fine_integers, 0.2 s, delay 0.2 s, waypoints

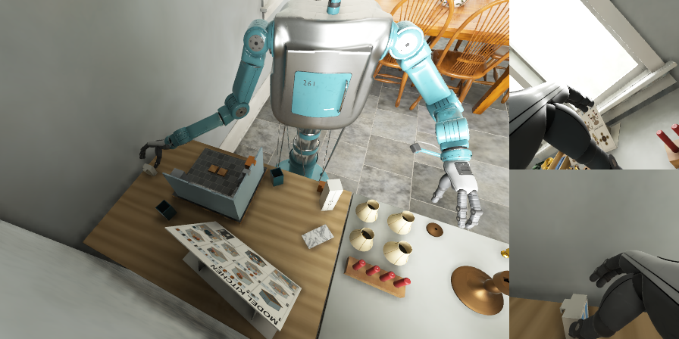R 335 -745 73, 60 -42 -68, -42 -89 18, 68, tips 15 5 125, 23 88 125, 6 89 126. L 546 359 302, 52 5 -85, -85 -9 -52, 96, tips 15 12 123, 21 -106 124, 4 -106 125. Base. Camera 886 -93 917, -55 -14 -82, -16 99 -6
33457,-74506,7274,25685,-4726,10298,6845,1510,523,12459,2348,8844,12532,650,8892,12555,54631,35900,30225,-19940,18040,-5078,9600,1515,1197,12310,2119,-10567,12424,412,-10620,12530,0,0,0

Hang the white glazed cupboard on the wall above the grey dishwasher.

33394,-74378,7156,25657,-4767,10253,6860,1513,501,12457,2344,8860,12531,644,8835,12557,54618,35991,30189,-19863,18196,-5041,9600,1513,1196,12310,2122,-10564,12425,412,-10618,12530,-34,0,9
